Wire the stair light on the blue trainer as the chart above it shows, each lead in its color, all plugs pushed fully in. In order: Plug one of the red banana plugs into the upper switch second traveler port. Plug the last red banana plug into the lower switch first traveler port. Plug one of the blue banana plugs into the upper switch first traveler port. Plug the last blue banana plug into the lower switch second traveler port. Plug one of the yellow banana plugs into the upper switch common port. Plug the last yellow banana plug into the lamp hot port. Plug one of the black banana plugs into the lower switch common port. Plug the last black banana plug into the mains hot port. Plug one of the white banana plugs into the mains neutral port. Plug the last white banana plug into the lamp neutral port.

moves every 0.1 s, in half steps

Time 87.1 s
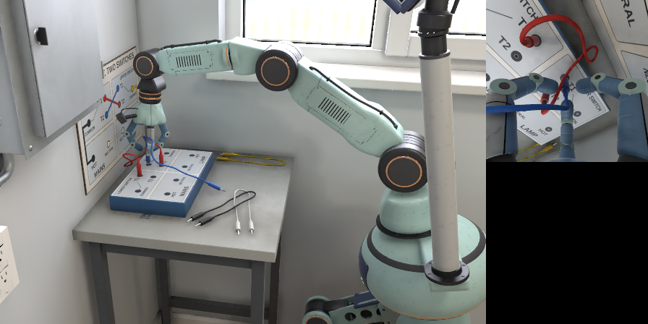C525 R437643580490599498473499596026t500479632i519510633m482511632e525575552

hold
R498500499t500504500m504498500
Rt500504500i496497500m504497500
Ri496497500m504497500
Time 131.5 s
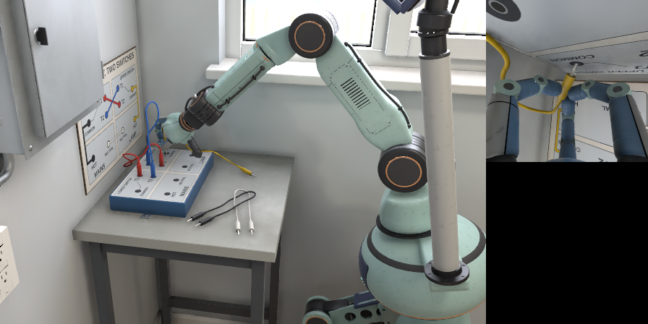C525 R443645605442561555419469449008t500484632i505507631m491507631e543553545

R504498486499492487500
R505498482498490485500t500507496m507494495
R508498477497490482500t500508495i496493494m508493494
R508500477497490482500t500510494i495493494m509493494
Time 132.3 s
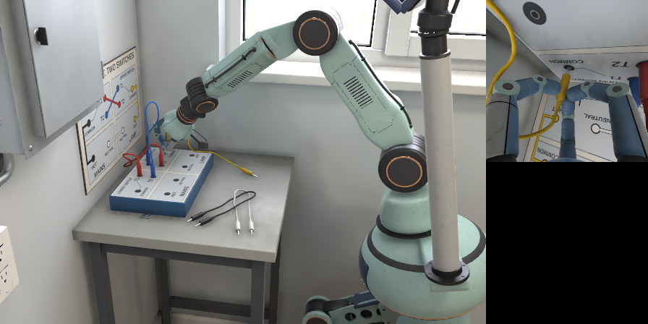C525 R446645599452575546422487439007t500483633i505506630m493506630e545551544

R498508499498496492500
R498508499498498496500
hold
hold
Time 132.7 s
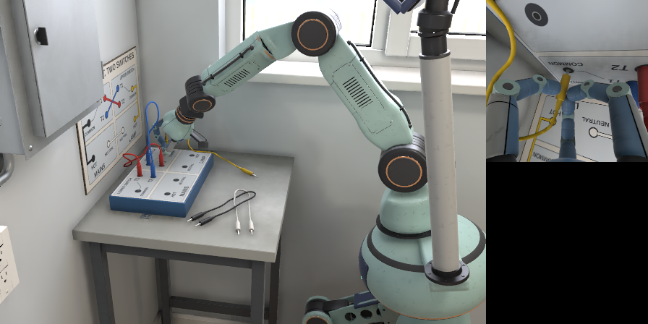C525 R446646599453576545423489437007t500483633i505506630m493506630e544552544

hold
hold
Rt500506496i498497497m502497498
Rt500499500i499500500m501500500
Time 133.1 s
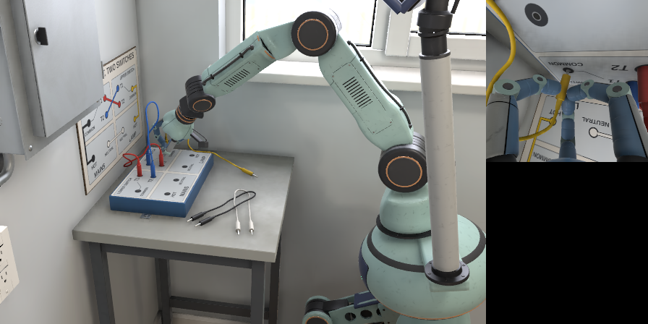C525 R446646599453576545423489437007t500483633i505506630m492506630e544552545

Rt500498500i502501500m498501500
Rt500496500i504502500m496502500
R500500500t500493500i510505501m492504500
Ri510505502m490504501
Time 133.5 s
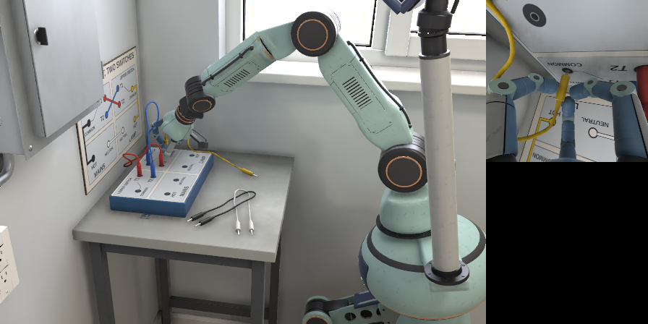C525 R446646598453576544423489437019t500477633i511508630m487509630e544552545

Rt500499500m493502502
Rt500502500i505501502
R500500500499500497500i503500501
hold
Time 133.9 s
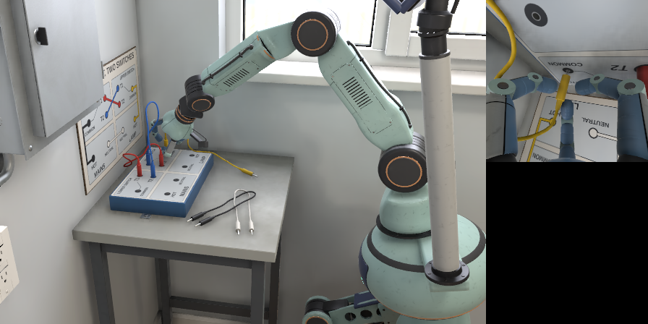C525 R446646599454577544423490438026t500478633i517510632m482511632e544552545

R499496502493500493500
R500492504485502483500
R498492503477500476500
R497492501474498474500
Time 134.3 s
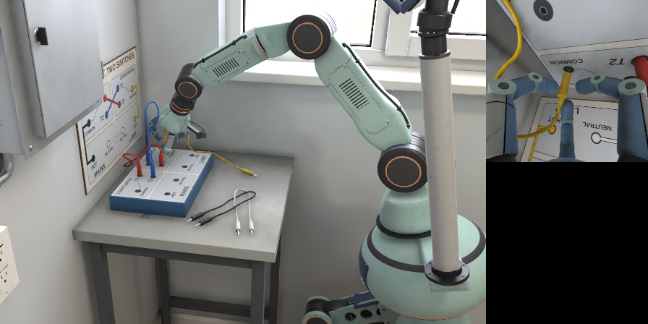C525 R446645599465587534421492439026t500478633i518510632m482511632e542554547

R497492501473500471500
R499494502473500471500
R501496503473500471500
R501496503472500473500
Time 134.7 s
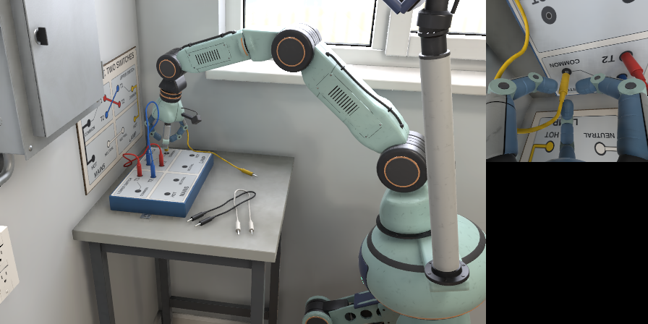C525 R447643598486598514420497440026t500478633i518510632m482511632e534563553

R501496503480498480500
R501498503490500489500
hold
R500502500500500500500
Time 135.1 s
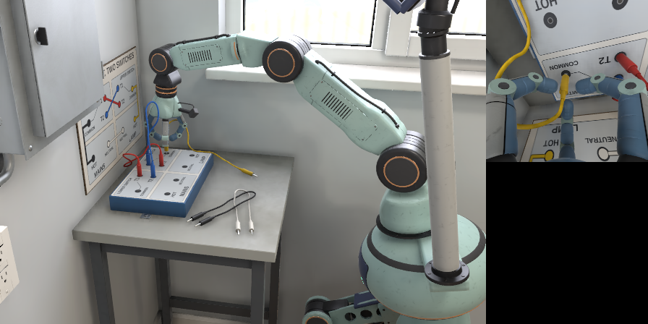C525 R447643598493599507420498440026t500478633i518510632m482511632e529571557

hold
R500500500
hold
Rt500506499i496498500m504498500
R501498503
